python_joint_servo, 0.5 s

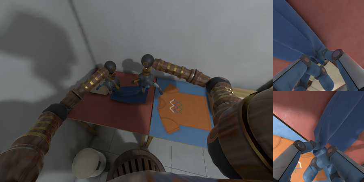R joints 53 62 -93 107 68 -97 85, 606 -208 162, -9 4 -100, 86 -50 -9, 1, tips 0 -8 177, -26 0 113, 2 13 179, -136 0 162. L joints 21 52 -75 80 48 -102 31, 698 51 94, -5 11 -99, -93 36 8, 3, tips 0 10 179, -26 0 113, 1 -12 179, -139 0 161. Torso joints 376. Base. Camera 109 -19 891, 57 -14 -81, -24 -97 0
right.servo_j([0.917, 1.089, -1.618, 1.873, 1.184, -1.688, 1.484])
right.gripper.move(0.001)
right.move_thumb(0.000, -0.008, 0.177)
right.move_index(-0.026, 0.000, 0.113)
right.move_middle(0.002, 0.013, 0.179)
right.move_ring(-0.136, 0.000, 0.162)
left.servo_j([0.360, 0.903, -1.311, 1.402, 0.833, -1.780, 0.537])
left.gripper.move(0.003)
left.move_thumb(0.000, 0.010, 0.179)
left.move_index(-0.026, 0.000, 0.113)
left.move_middle(0.001, -0.012, 0.179)
left.move_ring(-0.139, 0.000, 0.161)
torso.move(0.376)
base.move(0.000, 0.000, 0.000)

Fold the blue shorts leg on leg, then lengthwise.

right.servo_j([0.859, 1.082, -1.589, 1.634, 1.179, -1.619, 1.450])
right.gripper.move(0.000)
right.move_thumb(0.000, -0.001, 0.173)
right.move_index(-0.025, 0.000, 0.114)
right.move_middle(0.000, 0.001, 0.172)
right.move_ring(-0.139, 0.000, 0.161)
left.servo_j([0.256, 0.930, -1.277, 1.235, 0.817, -1.734, 0.600])
left.gripper.move(0.000)
left.move_thumb(0.000, 0.001, 0.174)
left.move_index(-0.026, 0.000, 0.114)
left.move_middle(0.000, -0.001, 0.173)
